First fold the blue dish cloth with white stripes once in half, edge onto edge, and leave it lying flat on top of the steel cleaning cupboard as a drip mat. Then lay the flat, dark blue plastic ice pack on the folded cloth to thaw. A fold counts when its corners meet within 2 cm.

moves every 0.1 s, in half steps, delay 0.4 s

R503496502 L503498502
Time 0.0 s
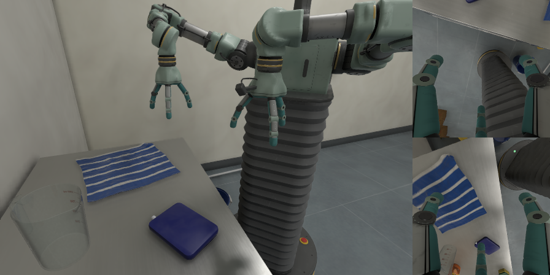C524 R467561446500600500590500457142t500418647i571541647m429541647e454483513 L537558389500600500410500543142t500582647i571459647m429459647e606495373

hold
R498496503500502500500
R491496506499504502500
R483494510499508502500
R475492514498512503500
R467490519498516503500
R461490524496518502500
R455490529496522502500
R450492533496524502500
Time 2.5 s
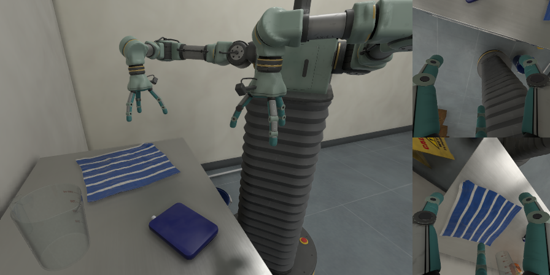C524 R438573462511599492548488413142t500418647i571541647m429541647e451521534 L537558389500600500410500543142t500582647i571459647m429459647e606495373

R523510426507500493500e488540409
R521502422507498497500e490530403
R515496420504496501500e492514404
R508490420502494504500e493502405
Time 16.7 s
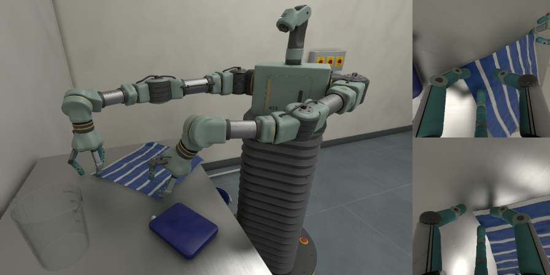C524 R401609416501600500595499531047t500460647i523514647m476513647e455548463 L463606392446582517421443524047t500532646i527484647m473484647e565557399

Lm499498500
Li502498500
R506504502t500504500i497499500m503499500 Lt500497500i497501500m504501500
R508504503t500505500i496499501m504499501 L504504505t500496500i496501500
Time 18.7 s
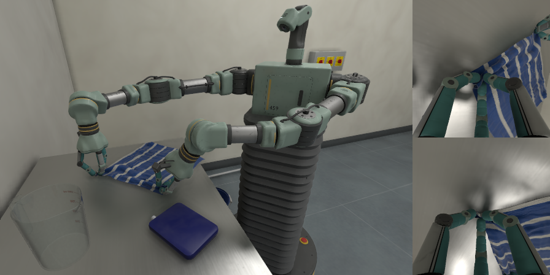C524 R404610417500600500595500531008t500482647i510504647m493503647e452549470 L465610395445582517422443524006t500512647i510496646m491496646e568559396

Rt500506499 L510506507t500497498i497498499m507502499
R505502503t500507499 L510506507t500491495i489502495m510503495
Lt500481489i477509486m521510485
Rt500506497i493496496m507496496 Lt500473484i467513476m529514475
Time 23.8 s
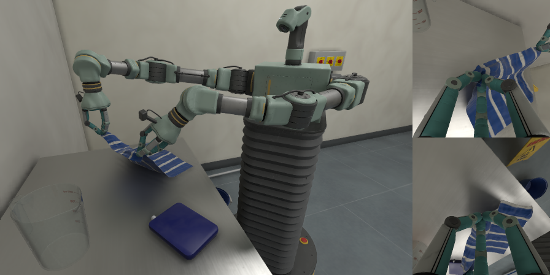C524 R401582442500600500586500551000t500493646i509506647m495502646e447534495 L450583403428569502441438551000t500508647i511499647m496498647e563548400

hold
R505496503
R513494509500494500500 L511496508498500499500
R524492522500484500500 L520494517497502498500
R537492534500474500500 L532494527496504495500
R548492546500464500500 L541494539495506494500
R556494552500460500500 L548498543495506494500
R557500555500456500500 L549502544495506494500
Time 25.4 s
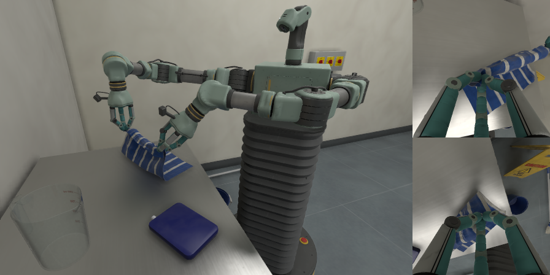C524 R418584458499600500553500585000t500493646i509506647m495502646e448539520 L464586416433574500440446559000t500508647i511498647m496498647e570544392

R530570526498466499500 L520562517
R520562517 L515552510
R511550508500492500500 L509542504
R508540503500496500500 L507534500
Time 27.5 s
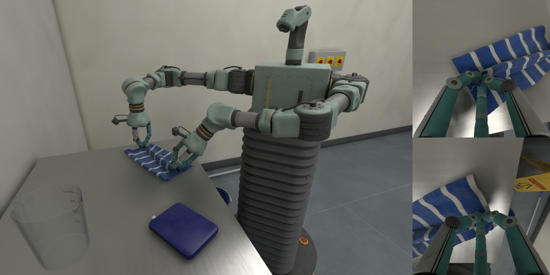C524 R429607468500600500518500598000t500493646i508506646m495502646e452546535 L472606422436577497440452564000t500507647i511499647m495499647e572554391

R497428493 L493436493
R494438491 L489444488
R489464488 L488470486
R486492485 L487498484
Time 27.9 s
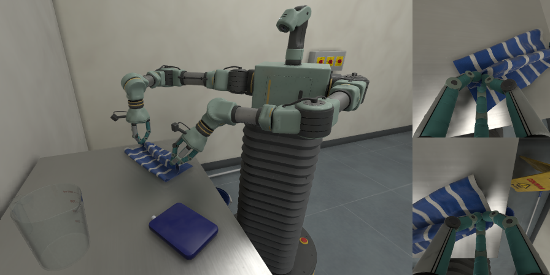C524 R429600468500600500518500598000t500493646i508506646m495502646e451546534 L471600422436577497440452564000t500507647i511499647m495499647e572549390

R490526490 L492530490
R496552495 L498552496
R505562503 L507558505
R510558510 L510552510e499546504
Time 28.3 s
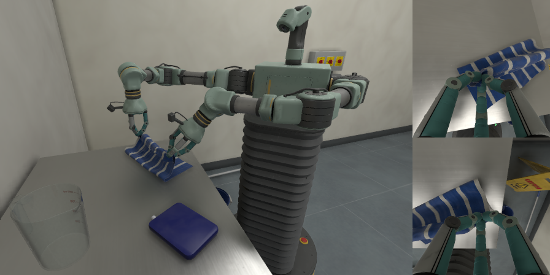C524 R427593465500600500518500598000t500493646i508506646m495502646e450544531 L469594419436577497440452564000t500507647i511499647m495499647e571546391

R515544513 L515542513
R517532514 L517530514
R512518511 L515516510
hold
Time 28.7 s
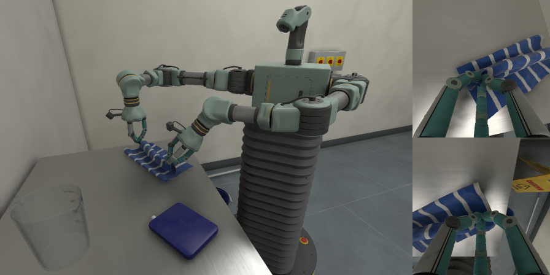C524 R426602465500600500518500598000t500493646i508506646m495502646e450545531 L468602419436577497440452564000t500507647i511499647m495499647e571550391

hold
hold
R500480497 L501484498
R496462495 L496468495
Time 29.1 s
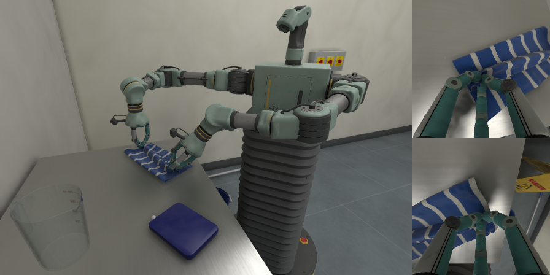C524 R428607467500600500518500598000t500493646i508506646m495502646e451546533 L470607421436576497440452564000t500507647i511499647m495499647e571555391

R489438488 L490446490
R482424480 L486434485
R471420468500506500500 L477432477502500501500
R461426458500512500500 L467438467503498502500
R451442451500516500500 L458452458505498506500
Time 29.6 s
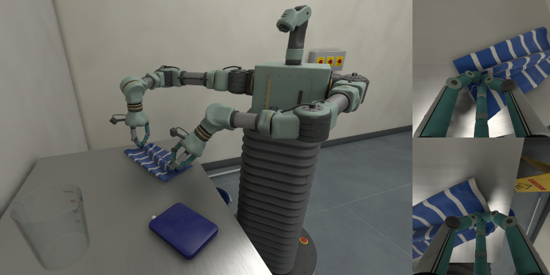C524 R427604466500600500518500598000t500493646i508506646m495502646e451546533 L470605420436577497440452564000t500507647i511499647m495499647e571553391

R447456446502518501500e486472422 L455466453505498506500
R455480453502514501500e489476431 L461486458505498506500
R467502467 L471502468
R491528491 L489524488
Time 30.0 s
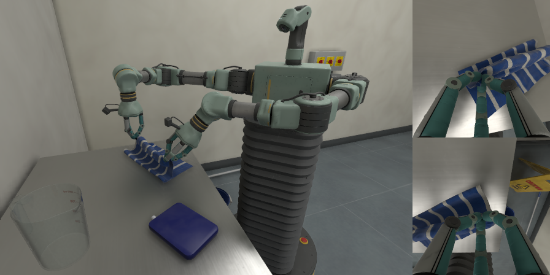C524 R423593462500600500521500598000t500493646i508506646m495502646e449543527 L466595417435576498440451563000t500507647i511499647m495499647e570548392

R514546512499496502500 L507538507498500499500
R533548530499488502500 L524542524495502497500
R541542539499482502500 L534534531493502495500
R541528539500482500500 L537524531493502495500
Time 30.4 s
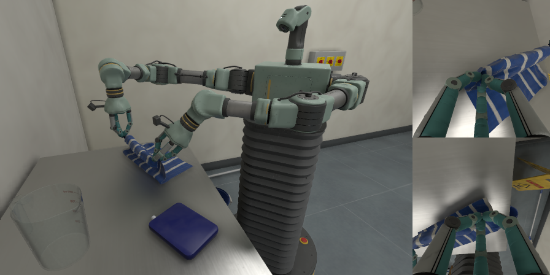C524 R414589454501600500529499596000t500493646i508506646m495502646e447540516 L459592409433575499441448561000t500507647i511498647m495498647e567548395

R534520531500486500500 L530516526495502497500
R523510519 L521508515
hold
L506498502498500499500
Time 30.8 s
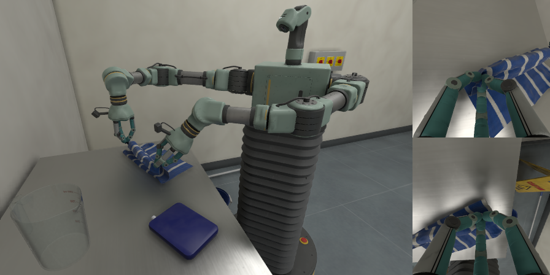C524 R417597457500600500524500597000t500493646i508506646m495502646e448543521 L461599412434575498440449562000t500507647i511498647m495498647e568552394

hold
hold
hold
hold
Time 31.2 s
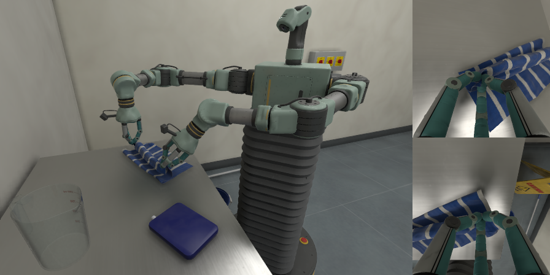C524 R422600461500600500518500598000t500493646i508506646m495502646e449544526 L464601415436576497440452564000t500507647i511499647m495499647e569552393

R508504506 L508504506
R514514512 L514512512
R519526518 L522520521
R524530522 L526524523
R522528521 L526522523
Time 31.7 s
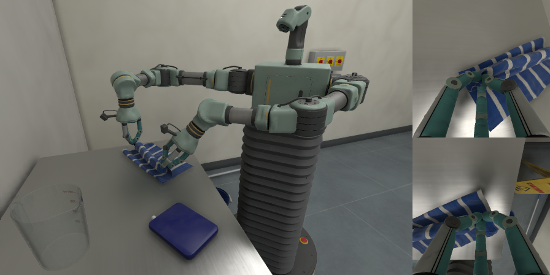C524 R422600461500600500518500598000t500493646i508506646m495502646e449544526 L464601415436577497440452564000t500507647i511499647m495499647e569551393

R519522518 L522518518
R514514512 L515512510
L509506504
hold
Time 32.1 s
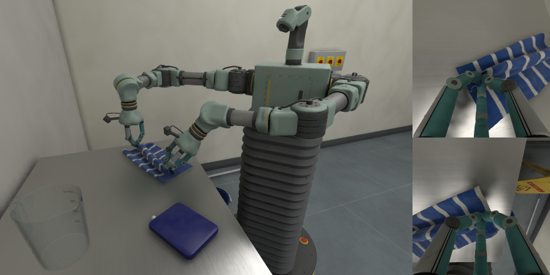C524 R424604463500600500518500598000t500493646i508506646m495502646e450545529 L467604417436577497440452564000t500507647i511499647m495499647e570553392

hold
R502496501
hold
Rt500519487i474484479m525486479 Lt500477485i469513477m526514477
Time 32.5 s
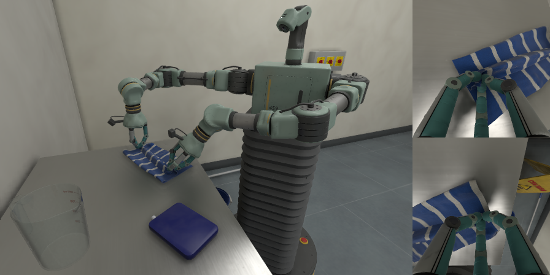C524 R426608465500600500518500598000t500493646i508506646m495502646e450546531 L469607420436577497440452564000t500507647i511499647m495499647e571555392

Rt500505494i489492490m509496491 L503494502t500493493i484504490m510505490
Rt500488500i507503499m490507500 L503492502t500512499i504493498m490493498
R503496502t500485500i514508500m482512501 L505492503t500515500i511489500m483489500
R505496506t500481502i516509501m481514502 L508492506503500500500t500519501i514487501m481487501
R508496513t500489502i511506502m488508502 L513492509508502496500t500511501i510492502m487492502
R511496522t500496501i504502501m496503501 L521492515512504494500t500504500i504497501m495497501
R515496530 L527492521516506492500
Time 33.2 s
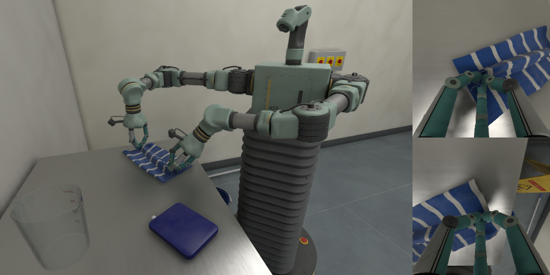C524 R426608465500600500518500598002t500490644i509505645m494502644e450546531 L469607420436577497440452564003t500510645i511498645m494498645e571555392

R516494536t500501500 L532494527517506490500
R518494540m500499500 L535494530518506488500i499501500
R518490540i499500500 L535494530518506488500
R518486537 L532492527517506490500
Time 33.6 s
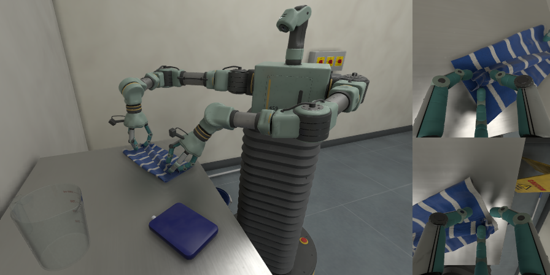C524 R427607467500600500518500598038t500473647i523513647m477514647e451546534 L471606421438578501439451563038t500527647i523486647m477487646e572554390

R515470530 L527480524514506490500
R511448522 L520458517512506494500
R506426512 L511430508508504496500
R502408501 L503410500
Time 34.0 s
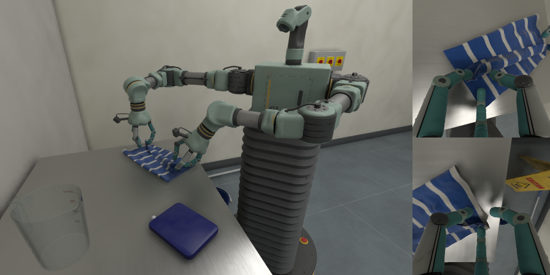C524 R430607474500600500518500598037t500474647i523513647m477513647e454547541 L477606426443582511438449560037t500526647i522487647m477487647e574554389

R502418494 L500416497501500498500
R502446494 L500446497
L502476501
R502492501500500500500
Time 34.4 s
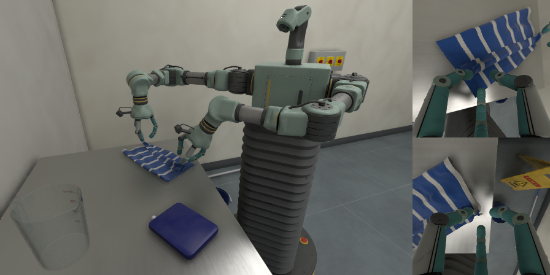C524 R431600477500600500518500598037t500474647i522513647m477513647e455547543 L479601429447583518438447558037t500526647i522487647m477487647e575552388

hold
hold
R502502497504512498500t500496500i504502500m497502500
R502508494509526494500t500493500i506503500m494504500
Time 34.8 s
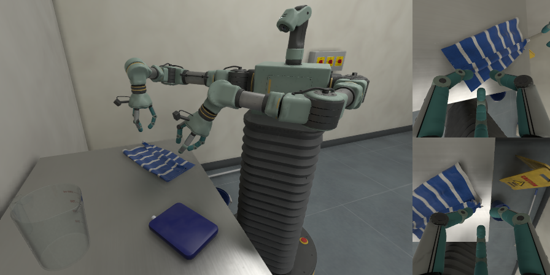C524 R431590476500600500518500598037t500474647i522513647m477513647e454545541 L479590428447583518438448558037t500526647i522487647m477487647e574544388

R502514490513536492500
R501516488514540490500
R502516487516542492500m499501500
R502516487516542492500
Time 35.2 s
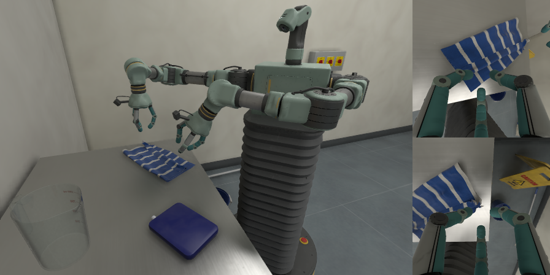C524 R431590476501600501521499598040t500472647i524514647m476514647e454545541 L479590428447583518438448558037t500526647i522487647m477487647e574544388

R502518487515542493500
R501520488512538494500
R502530490511534495500
R504540491510528497500
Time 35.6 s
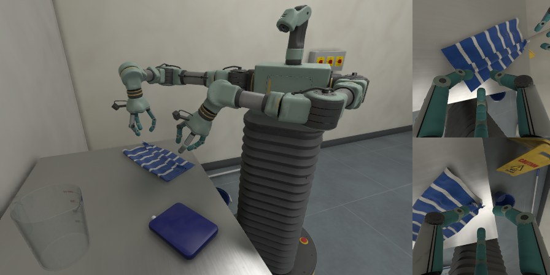C524 R431594474508599510545488588050t500467647i528516647m471517647e451545533 L479590428447583518438448558037t500526647i522487647m477487647e574544388

R507544493508524499500
R510540497506520499500
R514532505504514501500
R521522512502508501500
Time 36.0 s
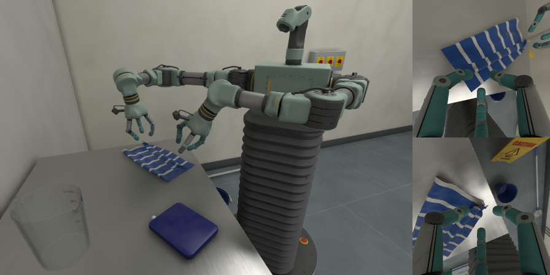C524 R431598472514598514561481577050t500467647i528516647m471517647e450545530 L479590428447583518438448558037t500526647i522487647m477487647e574544388

R525510520
R528498527500502500500
R526488528
R525484530
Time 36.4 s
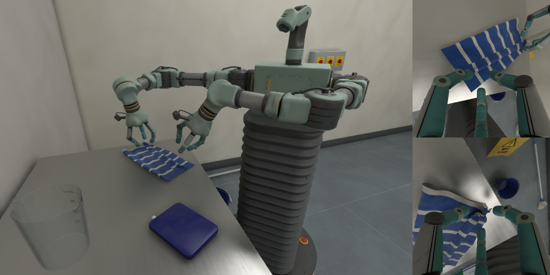C524 R432606472516597516569478569050t500467647i528516647m471517647e449547528 L479590428447583518438448558037t500526647i522487647m477487647e574544388

R525488530
R525494530
R522504528
R517512524
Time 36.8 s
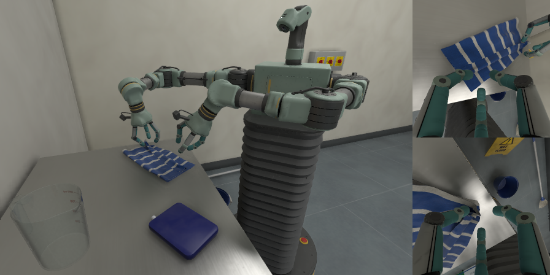C524 R436606476516597516569478568050t500467647i528516647m471517647e451546532 L479590428447583518438448558037t500526647i522487647m477487647e574544388

R511510515
hold
hold
R504498501
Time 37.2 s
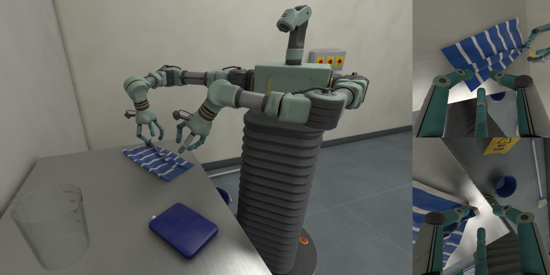C524 R439605480516597516569478568050t500467647i528516647m471517647e453546537 L479590428447583518438448558037t500526647i522487647m477487647e574544388

hold
hold
hold
hold
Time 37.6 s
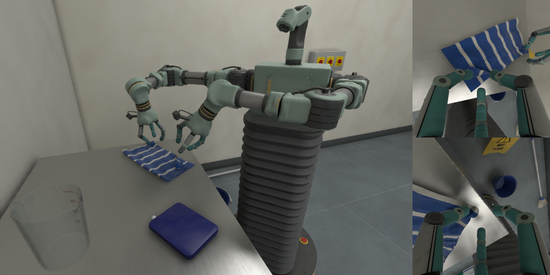C524 R440607482516597516569477568050t500467647i528516647m471517647e453546539 L479590428447583518438448558037t500526647i522487647m477487647e574544388

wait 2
R500486497
R497474493
R490468483
R484468474
R473478462
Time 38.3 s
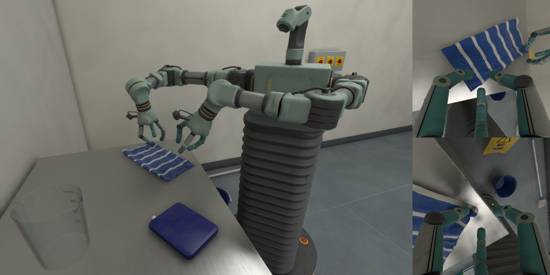C524 R440607482516597516569477568050t500467647i528516647m471517647e453546539 L479590428447583518438448558037t500526647i522487647m477487647e574544388

R469488454
R467500453
R471508458
R479518468
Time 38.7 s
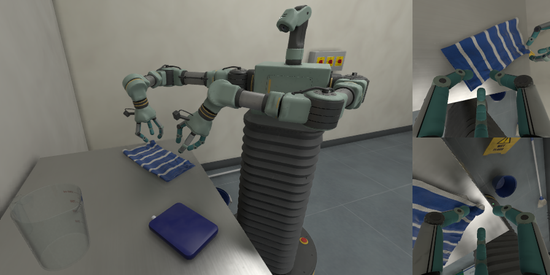C524 R437602478516597516569477568050t500467647i528516647m471517647e452546535 L479590428447583518438448558037t500526647i522487647m477487647e574544388

R486524478
R494526488
R498524496
hold
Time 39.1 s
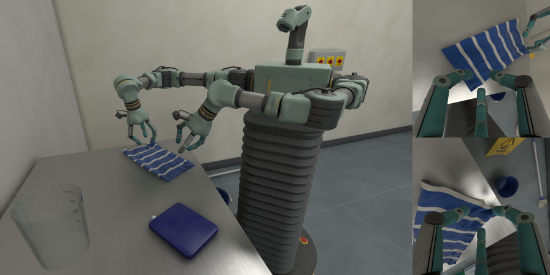C524 R432603470516597516569477568050t500467647i528516647m471517647e449547526 L479590428447583518438448558037t500526647i522487647m477487647e574544388

hold
hold
hold
R503500502
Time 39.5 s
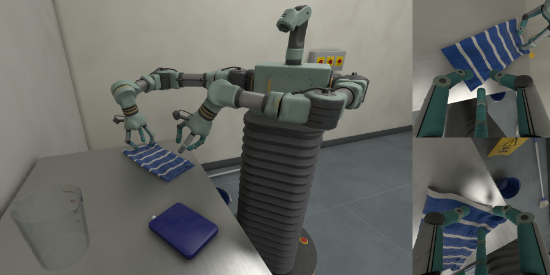C524 R431608469516597516569477568050t500467647i528516647m471517647e448548525 L479590428447583518438448558037t500526647i522487647m477487647e574544388

hold
R503502502
hold
hold
R503500502t500498501
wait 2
R500500500t500497501
R495500497
R490500493
R487500491
R488500489t500496501
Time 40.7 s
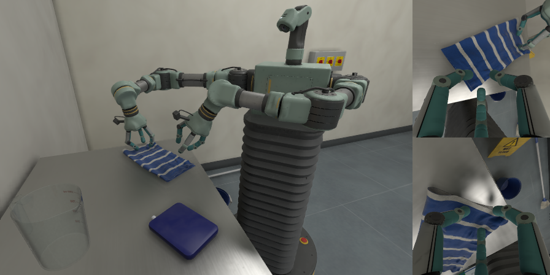C524 R430608469516598515569478568049t500468646i528516647m471517647e449548525 L479590428447583518438448558037t500526647i522487647m477487647e574544388

R490500490
Rt500495501
hold
Rt500494502
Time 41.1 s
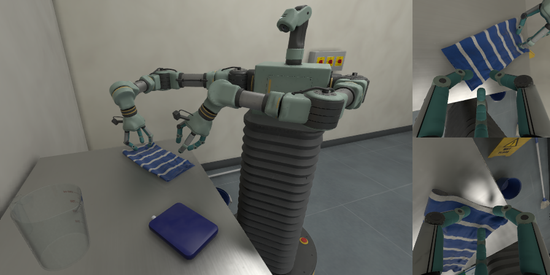C524 R429608468516597516570478568049t500469646i528516647m471517647e448548522 L479590428447583518438448558037t500526647i522487647m477487647e574544388

hold
Rt500494502
Rt500493502
R500502500t500485501i507504500m493504500 L510494497
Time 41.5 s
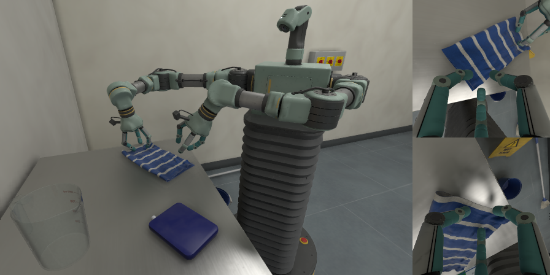C524 R427608466516597516570478568049t500468646i528516647m471517647e448548521 L479590428447583518438448558037t500526647i522487647m477487647e574544388

R497502498t500474500i514508500m486508500 L522490493
R496496495t500462498i520512500m480511500 L544480487
R496488495t500453495i523513500m477513500 L568472479
R496478495t500448490i524514499m476514499 L588466472500500497500
R498464499t500455487i520512500m480512500 L601462468499500492500
R505444493t500481494i516509499m484509499 L608460468496498485500
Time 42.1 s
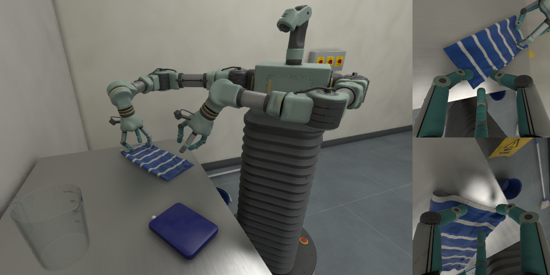C524 R427608466516598515570478568069t500459646i537521647m463522647e448548521 L481590428447583518438448558037t500526647i522487647m477487647e575544387

R513426485t500507506 L612458469494498484500
R526424462499502502500t500517511 L615462468495498482500
R542434434498506503500t500515508 L615466466495498482500
R553454410498510503500t500509504 L614472463495498482500
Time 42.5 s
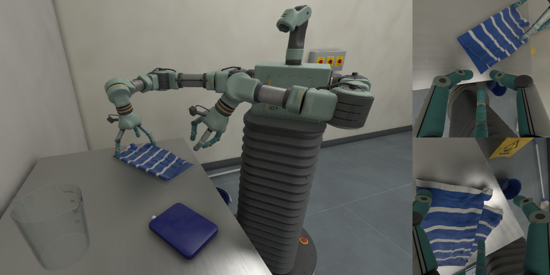C524 R426604465516597516569478568142t500400636i565538647m435538647e448547520 L495585423449584518436449558037t500526647i522487647m477487647e585540380

R560472393497512505500 L614474460494498481500
R564486388497514505500 L614480460494498481500
R565494387495514507500 L614482463495498482500
R565496387495516507500 L614486463495498482500
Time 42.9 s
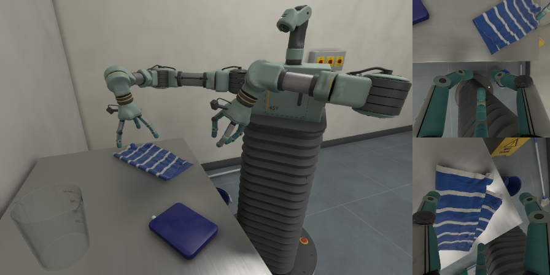C524 R431592456515598514572479567142t500416646i571541646m429541646e446544513 L516578416458590514430459559037t500526647i522487647m477487647e602530373

R567496388495516507500 L615488461495498482500
R568496386495516507500 L615488461494500481500
R565498387495514507500 L615490461495498482500
R565498387494514508500 L615490461495498482500
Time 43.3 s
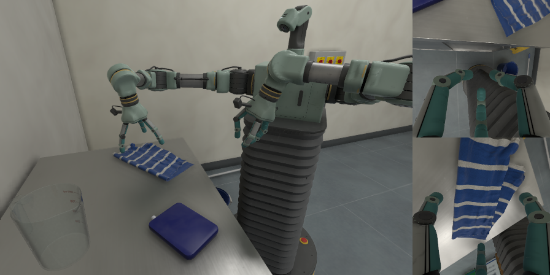C524 R441591437513599511577483561142t500418646i571541646m429541646e446545499 L535575409467594510426468559037t500526647i522487647m477487647e616524370

R565498387495514507500 L615492461495498482500
R568496386495516507500 L614490460494498481500
R566496385495516507500e541496389 L614490460494498481500
R565496387494514508500 L614490460494498481500
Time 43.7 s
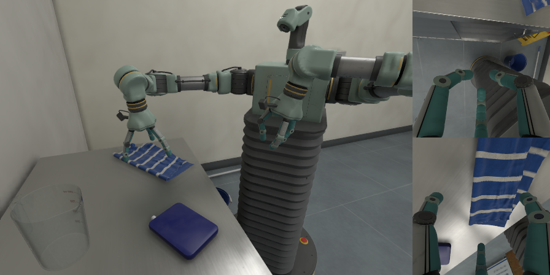C524 R452591417510599508583487554142t500418646i571541646m429541646e448546482 L554574402477597507422477559037t500526647i522487647m477487647e632520369

R565496387494514508500 L615490461495498482500
R567498388494514508500 L612490462494498484500
R567502388495516507500 L609490464494498484500
R564508388495516507500 L593492468496498485500
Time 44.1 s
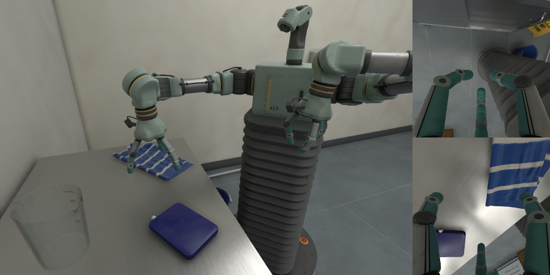C524 R462591398507600505588492547142t500418646i571541646m429541646e454546464 L573573395487599504420487559037t500526647i522487647m477487647e648516371

R564516388495514507500 L573494476496500488500
R561524392495512507500e595500400 L548496485
R557532398 L525496493498500496500
R549534412496504502500
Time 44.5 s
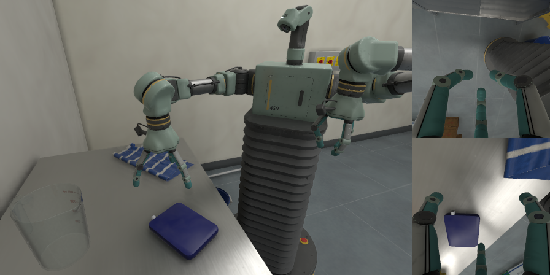C524 R472591381503600503592496540142t500418646i571541646m429541646e462546450 L590572389495600501419495558037t500526647i522487647m477487647e660515374

R540530433
R527522458
hold
hold
